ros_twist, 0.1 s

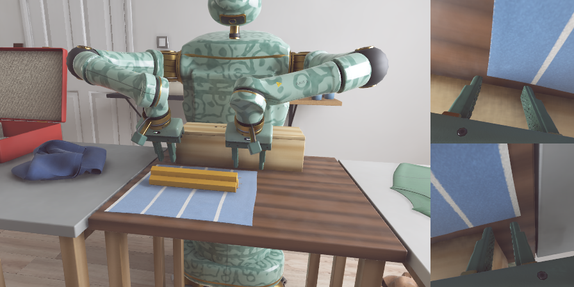R 443 -146 26, -45 0 -89, 0 -100 0, 24. L 441 81 23, -46 0 -89, -1 -100 1, 56. Base. Camera 1188 120 272, -95 -17 -26, -18 98 2

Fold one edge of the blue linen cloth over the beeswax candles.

right_twist: {linear: {x: 0.007, y: 0.000, z: -0.008}, angular: {x: 0.00, y: 0.00, z: 0.00}}
right_gripper: {position: 0.024}
left_twist: {linear: {x: 0.006, y: -0.010, z: -0.001}, angular: {x: 0.00, y: 0.00, z: 0.00}}
left_gripper: {position: 0.024}
cmd_vel: {linear: {x: 0.000, y: 0.000}, angular: {z: 0.00}}
